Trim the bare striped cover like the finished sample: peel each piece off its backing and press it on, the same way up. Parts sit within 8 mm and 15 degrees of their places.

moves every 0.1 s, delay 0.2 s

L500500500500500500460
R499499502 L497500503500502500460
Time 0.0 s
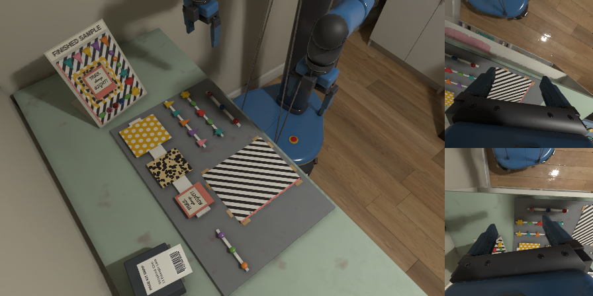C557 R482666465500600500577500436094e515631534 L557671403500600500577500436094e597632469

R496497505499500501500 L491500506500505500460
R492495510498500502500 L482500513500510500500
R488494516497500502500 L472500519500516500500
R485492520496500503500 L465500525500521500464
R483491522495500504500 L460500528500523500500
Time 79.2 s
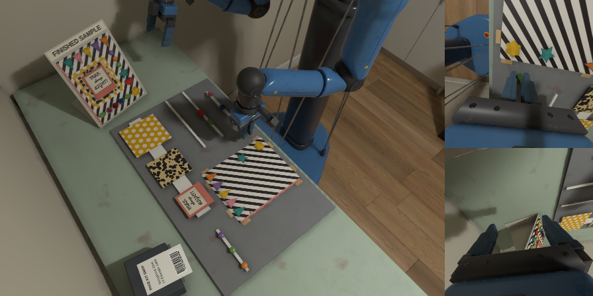C557 R441684487470593478559500419094e527668513 L520708399499600501420500440015e593668428

L522507481
L513508488
L506506494
L502502498
L500500499
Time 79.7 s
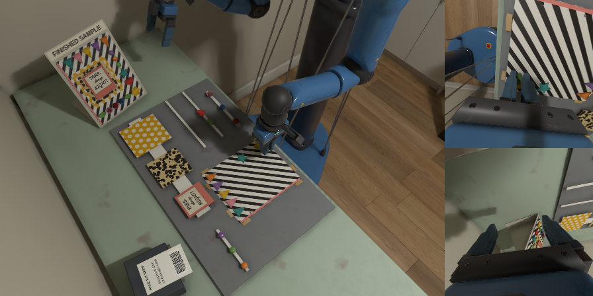C557 R441684487470593478559500419094e527668513 L532711389500600500420500440015e597668433

hold
hold
L500506500
L500511501
L500510501
L500506500500500500510
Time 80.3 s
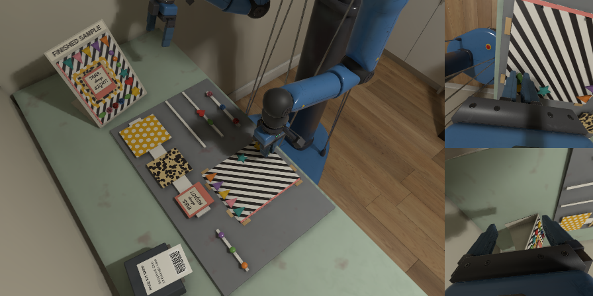C557 R441684487470593478559500419094e527668513 L532713388500600500420500440015e597668433

L500502500500500500506
hold
L500500500
hold
hold
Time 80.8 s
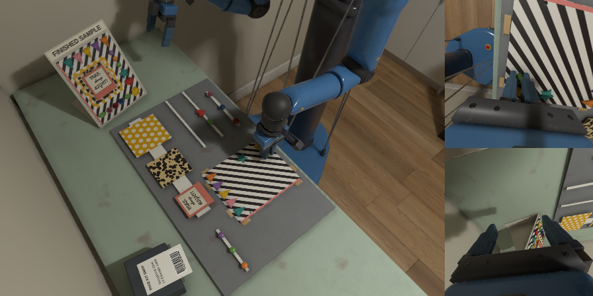C557 R441684487470593478559500419094e528668513 L532716388500600500420500440015e597667433

L500499500
L500494500
L500490499499500500492
L500492491493500501500
L500496485488500502500
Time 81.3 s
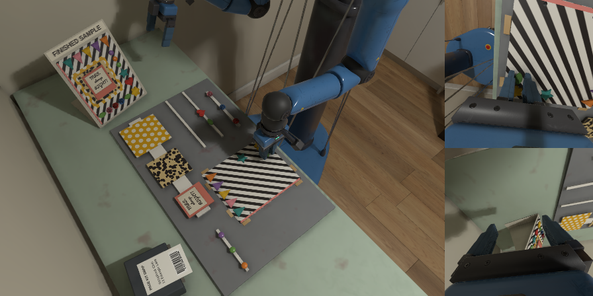C557 R441684487470593478559500419094e528668513 L532714388500600500420500440014e597668433

L500498489491500501500
hold
hold
L499500500500500500494
hold
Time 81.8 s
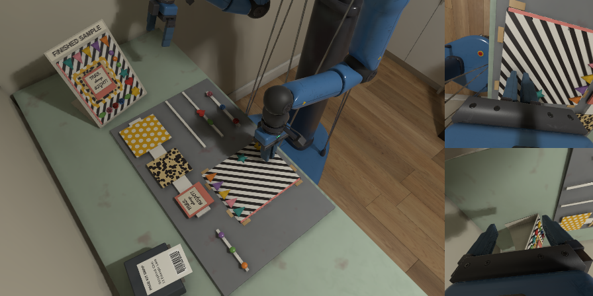C557 R441684487470593478559500419094e528668513 L532713384499599488420492441013e599667434

hold
hold
L501500500
L501502500
L500505500
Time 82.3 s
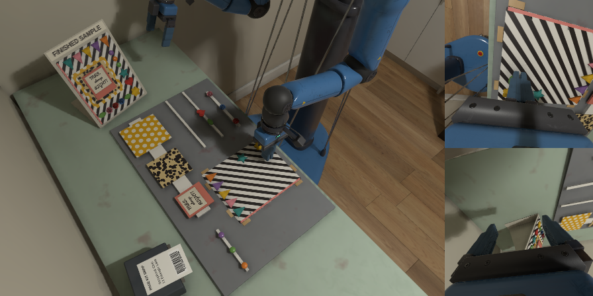C557 R441684487470593478559500419094e527668513 L532713384499599488420492441003e599667434

L500507500
L500505500
L500499500
L500496500
L500497500
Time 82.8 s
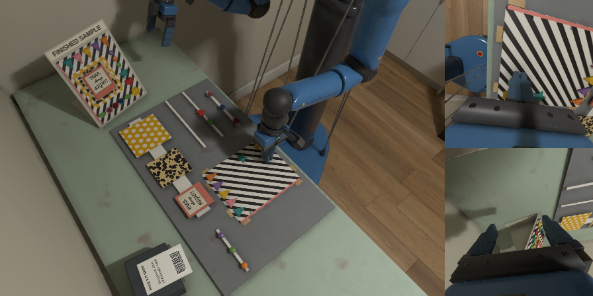C557 R441684487470593478559500419094e528668513 L532715384499599488420492441003e599667434

L500501500
L500505500
L500506500
L501505501
hold
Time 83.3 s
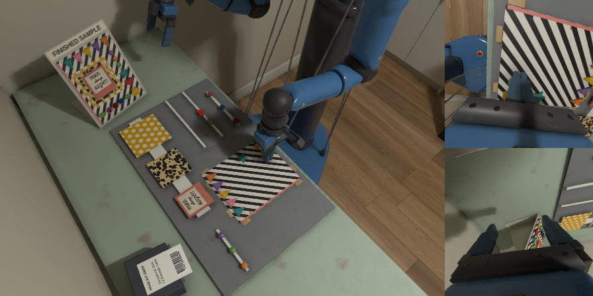C557 R441684487470593478559500419094e528668513 L532715383499599488420491441003e599667434

hold
L501498500
L500490501500500500526
L495485504
L489485509501500500500
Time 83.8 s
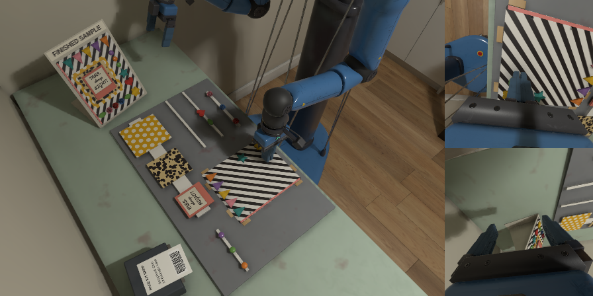C557 R441684487470593478559500419094e528668513 L532714384499599488420492441003e599667434

L480488515502500500500
L472491521502500500500
L466495526503500499500
L462498529504500499500
L461499531504500500500
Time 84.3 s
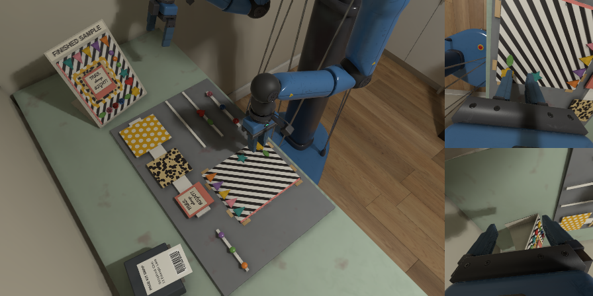C557 R441684487470593478559500419094e527668513 L520707393499600490420494441029e592668428

L462499531503500500500
L461500530503500500500
L462500530504500500500
L465500528504500500500
L469501524503500500500
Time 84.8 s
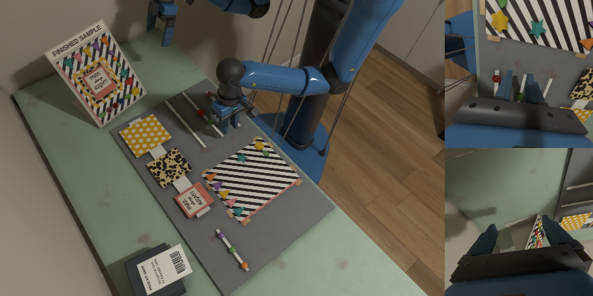C557 R441684487470593478559500419094e527668513 L499707410500600496420498440029e575668424

L477501517
L486501511502500501500
L493501505
hold
hold
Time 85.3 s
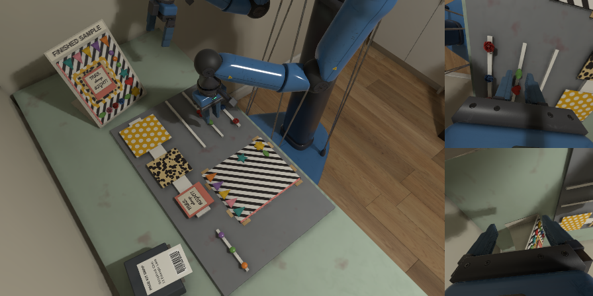C557 R441684487470593478559500419094e527668513 L488708418500600500420500440029e566666424

hold
hold
L500506501
L500512501
L500514501
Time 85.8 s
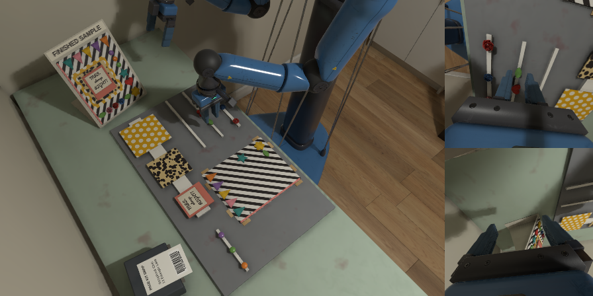C557 R441684487470593478559500419094e528668513 L488709418500600500420500440029e566666424

L501513500
L500509500
L500505500
hold
L500500500
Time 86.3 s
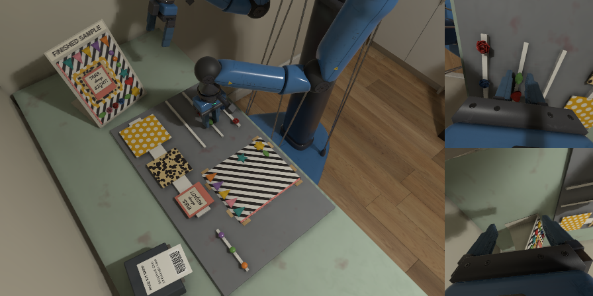C557 R441684487470593478559500419094e527668513 L488715419500600500420500440029e567666424

L500500500500500500481
hold
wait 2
L500499500
hold
hold
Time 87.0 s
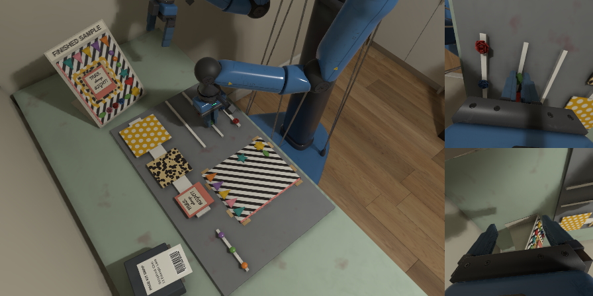C557 R441684487470593478559500419094e528668513 L488715419500600500420500440015e567666424

L500498500500500500495
L501495499
L505491496
L511488491
L520488483
L528490476
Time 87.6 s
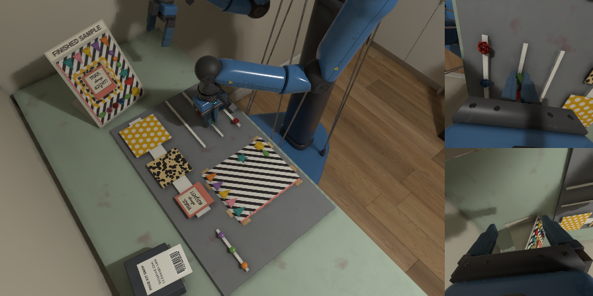C557 R441684487470593478559500419094e527668513 L489712417500600500420500440015e569667424

L534494471
L538498468
L539500467
L539500467
L539500466
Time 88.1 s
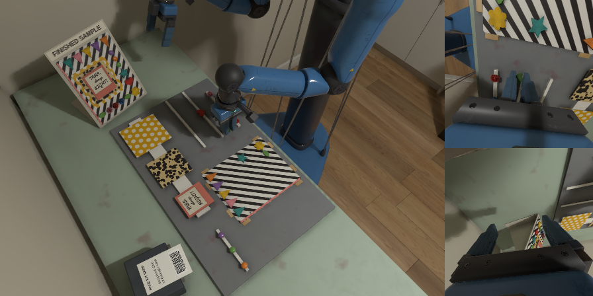C557 R441684487470593478559500419094e527668513 L504708404499600501420500440015e580668424

L538500466
L538500467
L539500467
L539501466
L538503466
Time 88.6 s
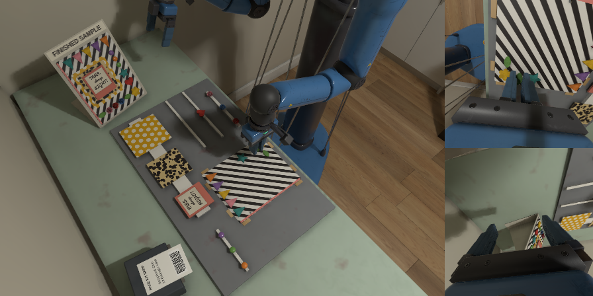C557 R441684487470593478559500419094e527668513 L528708384499600501420500440015e592668430

L535505469
L531506473
L523507480
L514507487
L507505494
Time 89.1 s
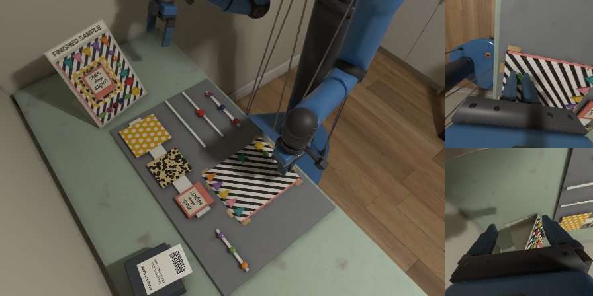C557 R441684487470593478559500419094e527668513 L545710369499600501420500440015e591668432

L502502498
hold
hold
hold
L500505500
L501510500
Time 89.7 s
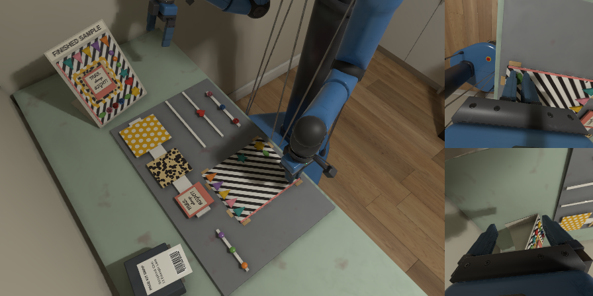C557 R441684487470593478559500419094e527668513 L549712366500600500420500440015e591668432

L501509500
L500506499500500500510
L500503500500500500506
hold
hold
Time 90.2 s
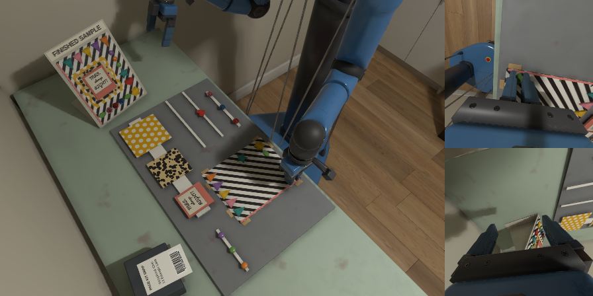C557 R441684487470593478559500419094e528668513 L549716366500600500420500440015e591668433

L500499500
L500494500
L500490498499500500492
L499492491493500501500
L499496485488500502500
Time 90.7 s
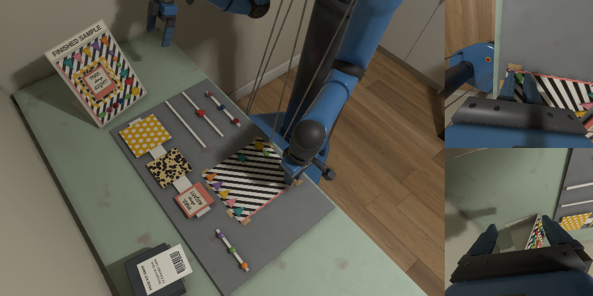C557 R441684487470593478559500419094e528668513 L549715366500600500420500440021e591668433

L500498489491500501500
hold
hold
L500500500500500500494
hold
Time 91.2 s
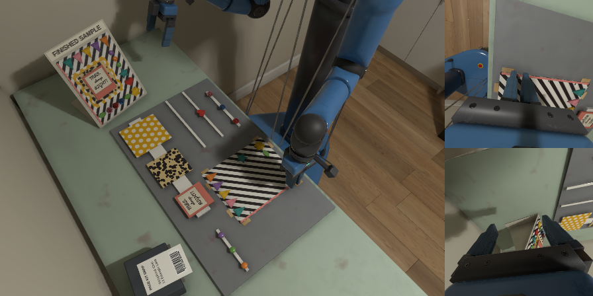C557 R441684487470593478559500419094e527668513 L549713361498599488420491441013e592668435

hold
hold
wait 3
L500502500
L500505500
L500507500
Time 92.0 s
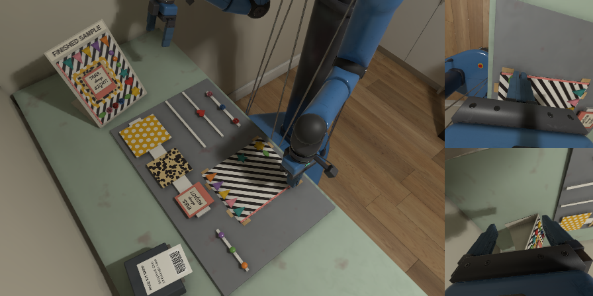C557 R441684487470593478559500419094e528668513 L549713361498599488420491441004e592668435

L500506500
L500499500
L500496500
L500497500
L500501500
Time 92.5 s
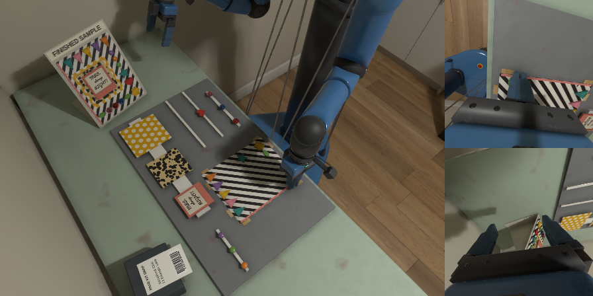C557 R441684487470593478559500419094e528668513 L549714361498599488420491441004e592668435

L500505500
L500506500
hold
L500505500
hold
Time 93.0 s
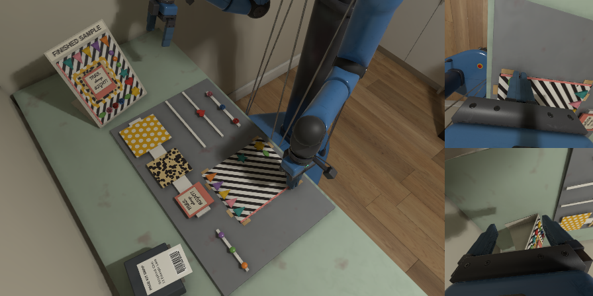C557 R441684487470593478559500419094e527668513 L549715361498599487420491441003e592668435

hold
L500497500
L500490501500500500532
L496486505
L492485513
L485488523501500500500
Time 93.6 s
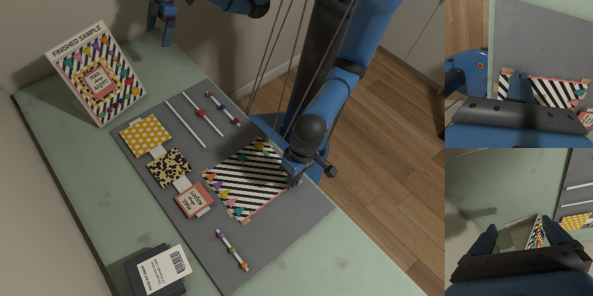C557 R441684487470593478559500419094e527668513 L548711362498599488420491441004e592668435

L478491531502500500500
L473494537
L470498541502500500500
L469500543503500500500
L469500544
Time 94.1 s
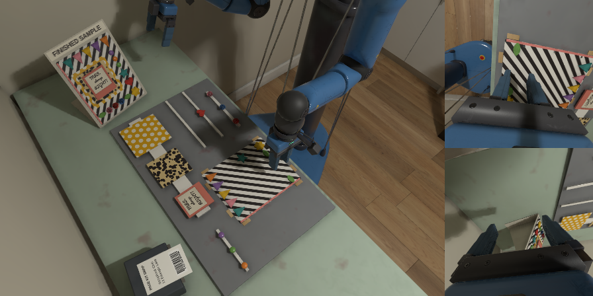C557 R441684487470593478559500419094e527668513 L538707377499599489420492441036e596667435

L469500544502500500500
L470500544503500500500
L469500544503500500500
L469500543503500500500
L468500543
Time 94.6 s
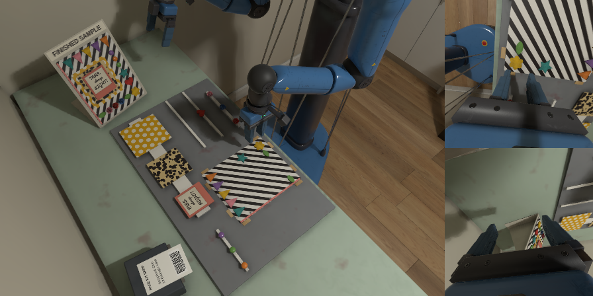C557 R441684487470593478559500419094e527668513 L519707403500600493420495440036e594668427

L468500544503500500500
L469500544
L469499544503500500500
L469499544
L469500543503500501500
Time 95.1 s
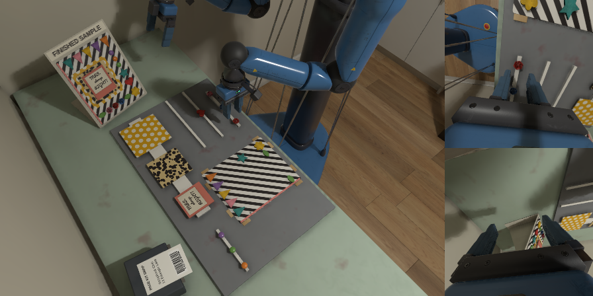C557 R441684487470593478559500419094e528668513 L504707425500600495420497440036e583668425

L471501540
L474501535502500500500
L481501525502500500500
L488500516
L495500507
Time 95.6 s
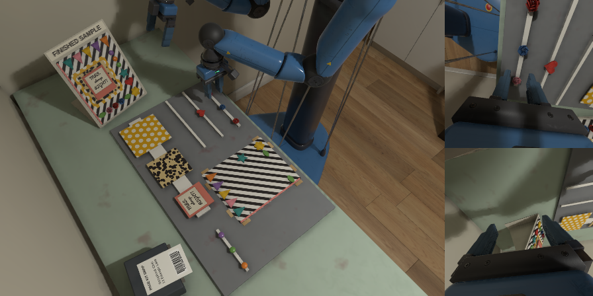C557 R441684487470593478559500419094e527668513 L488708447500600499420500440036e564666430

L499500502
hold
hold
hold
L499505500
L500511500
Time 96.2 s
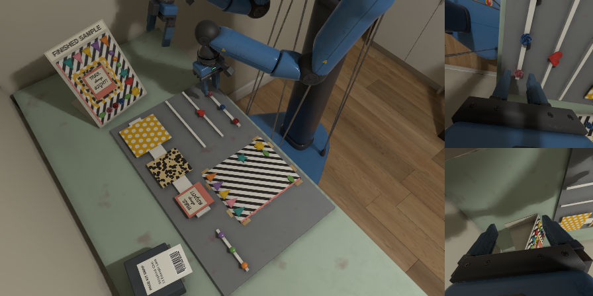C557 R441684487470593478559500419094e528668513 L487708449500600500420500440036e563665431

L500512500
L500511500
L500508500
L501505500
hold
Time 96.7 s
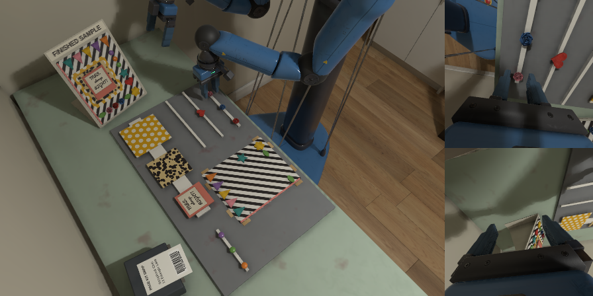C557 R441684487470593478559500419094e527668513 L487713449500600500420500440036e564666431

hold
L500499500500500500480
hold
hold
hold
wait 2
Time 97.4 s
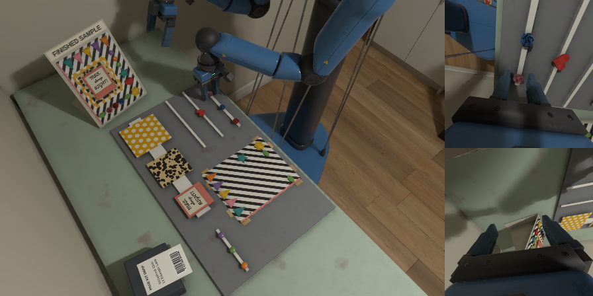C557 R441684487470593478559500419094e528668513 L487714449500600500420500440033e564666431

hold
L500498500500500500495
L500495500
L504491495
L509488488
L517488478
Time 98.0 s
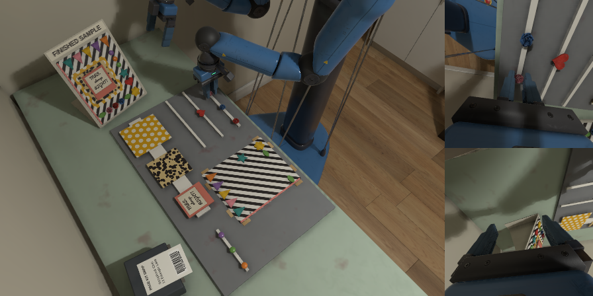C557 R441684487470593478559500419094e528668513 L487713449500600500420500440020e564666431

L524490469
L529495462
L531498458
L532499457
L532500458
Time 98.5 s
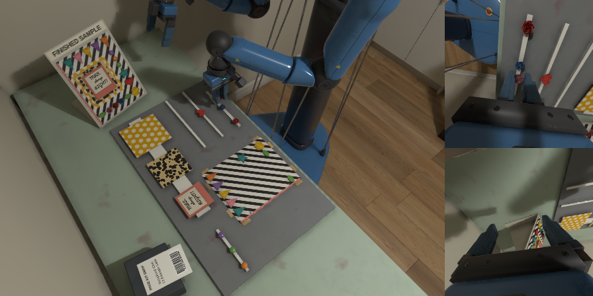C557 R441684487470593478559500419094e527668513 L497707435500600500420500440020e574668427

L532501458
L532500457
L532500457
L532500457
L532500457
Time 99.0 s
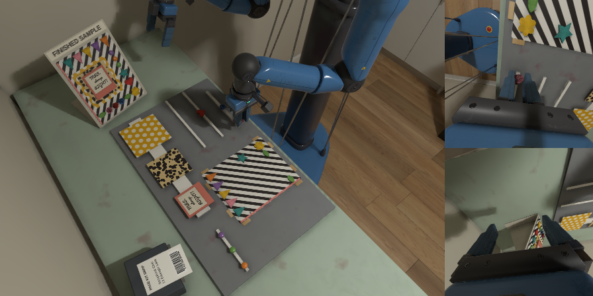C557 R441684487470593478559500419094e528668513 L516707409499600501420500440020e593668427

L533501456
L532502456
L531502457
L529504460
L526506465
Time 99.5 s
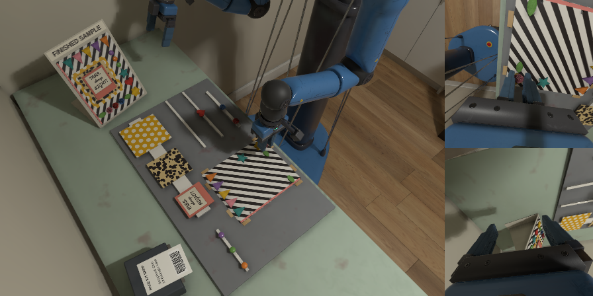C557 R441684487470593478559500419094e528668513 L532707388499600501420500440020e596668432

L519507474
L512507484
L505505492
L501502497
hold
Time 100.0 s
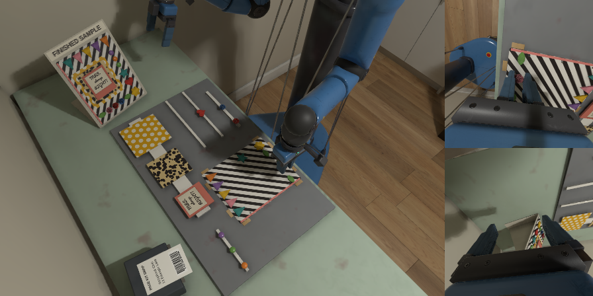C557 R441684487470593478559500419094e528668513 L545711372500600500420500440020e593668434

hold
hold
L501506500
L502511500
L501509500
L500505500500500500510
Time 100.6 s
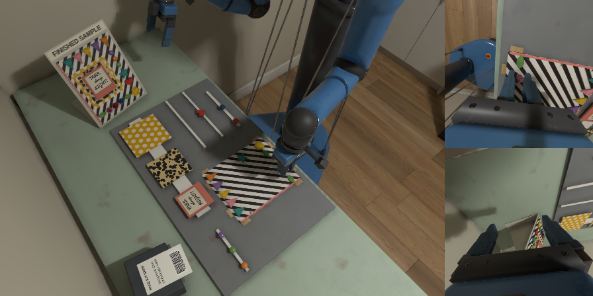C557 R441684487470593478559500419094e528668513 L545713371500600500420500440020e593668434

L500503500500500500507
hold
hold
hold
hold
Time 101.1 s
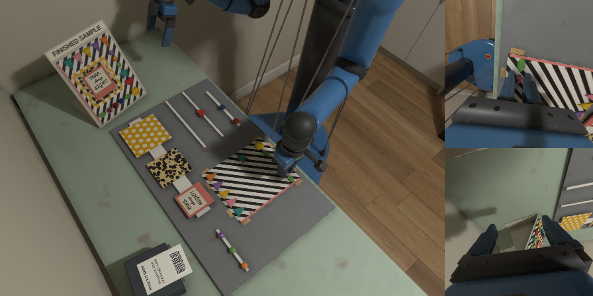C557 R441684487470593478559500419094e528668513 L545715371500600500420500440020e593668434

L500498500
L500492500
L500486499499500500486
L500489492493500501500
L499495485488501502500
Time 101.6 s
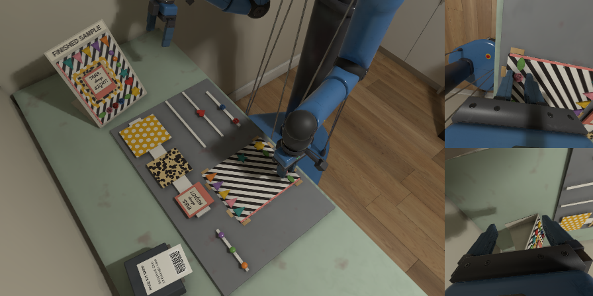C557 R441684487470593478559500419094e528668513 L545712371500600499420499440013e593668434

L499498489492501501500
L500499496497500500500
hold
L500500500500500500493
hold
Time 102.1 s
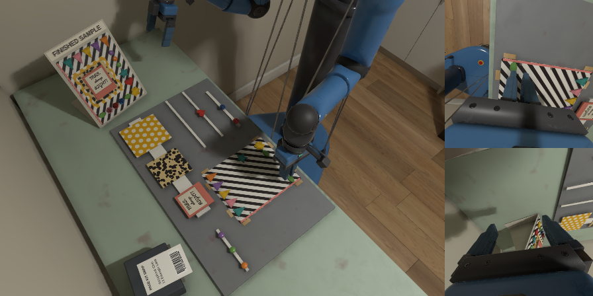C557 R441684487470593478559500419094e527668513 L545711367498599488420491441013e594668436

hold
hold
hold
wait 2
L500502500
L500505500
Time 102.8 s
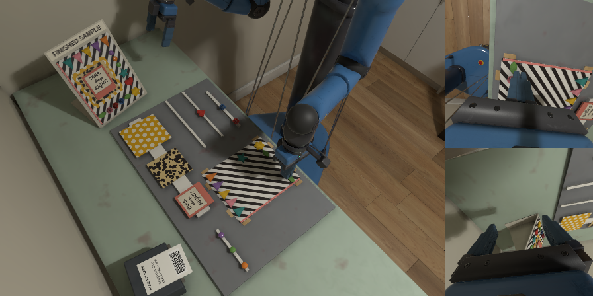C557 R441684487470593478559500419094e528668513 L545711367498599488419491441002e594668436

L501507500
L500505500
L500499501
L500496501
L500497500
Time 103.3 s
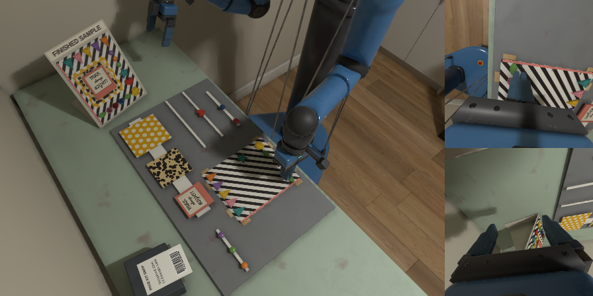C557 R441684487470593478559500419094e528668513 L545712367498599488420491441002e594668436

L500501499
L500505500
L500506500
hold
L500505500
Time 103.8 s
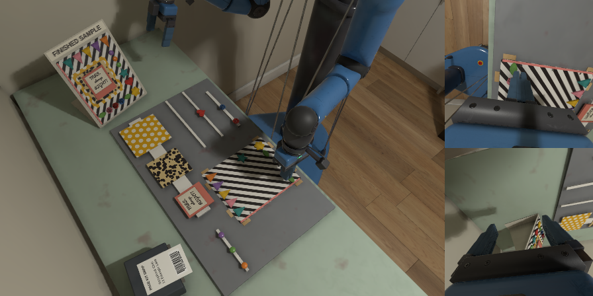C557 R441684487470593478559500419094e527668513 L545713367498599487420491441002e594667436

hold
hold
L500498500
L500491501500499500533
L496488506
L491489513501500500500
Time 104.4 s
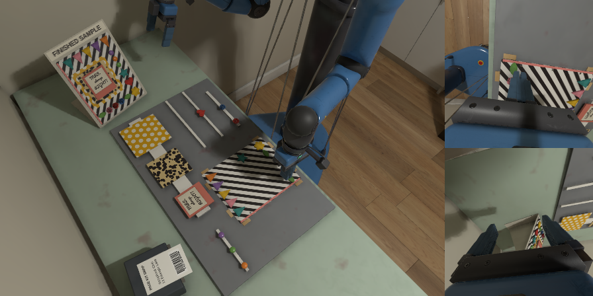C557 R441684487470593478559500419094e528668513 L545712367498599488420491441002e594668436

L485492524
L478494533502500500500
L473497539503500500500
L470499542504500500500
L469500545504500500500
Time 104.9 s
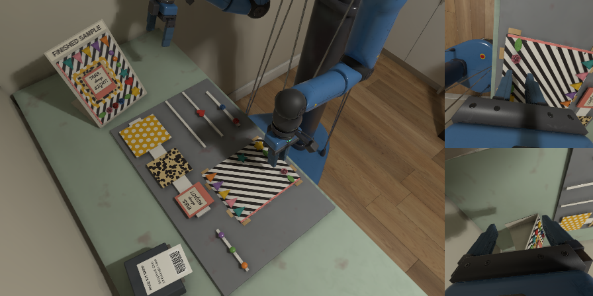C557 R441684487470593478559500419094e527668513 L537707379499599490420493441035e597667435

L469500546504500499500
L468500545504500500500
L468500545504500500500
L471500542504500500500
L475501536503500500500
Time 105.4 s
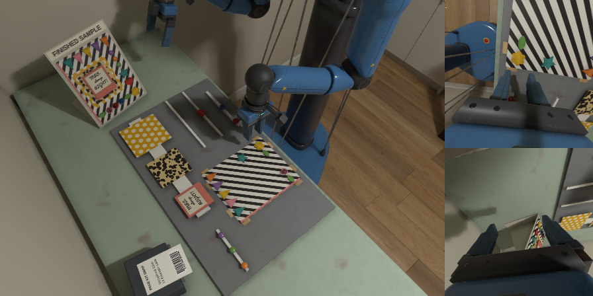C557 R441684487470593478559500419094e527668513 L520707403500600496420497440035e595668428

L482501527503500500500
L488501517
L494501508
hold
hold
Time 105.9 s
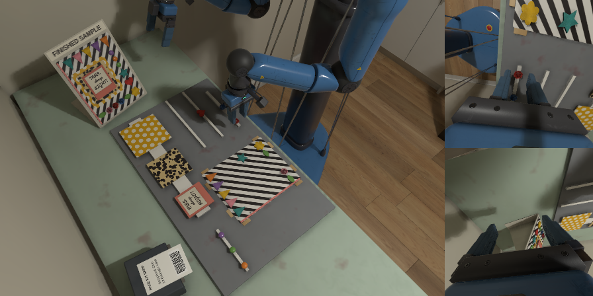C557 R441684487470593478559500419094e527668513 L509708419500600499420500440035e586669425

L500500500
hold
hold
L500505501
L500510501
L500512500
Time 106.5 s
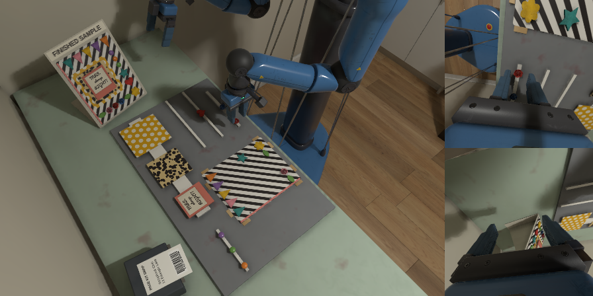C557 R441684487470593478559500419094e528668513 L509708419500600500420500440035e586669425

L500511500
L500508500
L500504500
hold
hold
